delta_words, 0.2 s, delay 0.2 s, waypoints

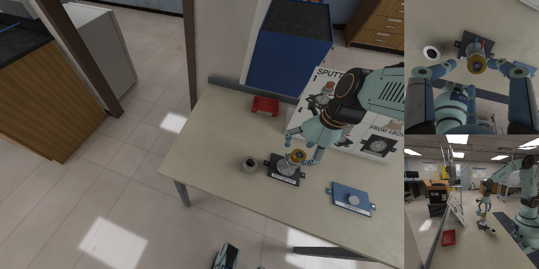R 323 472 260, -1 100 0, 84 1 -53, 66, tips 0 -41 147, 36 20 147, -36 20 147. Base. Camera 638, 0 83 56, 100 0 0

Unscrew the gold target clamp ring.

R right 12 down 31 cw 38 open 1t500499499i500500500m500500500 B500500500
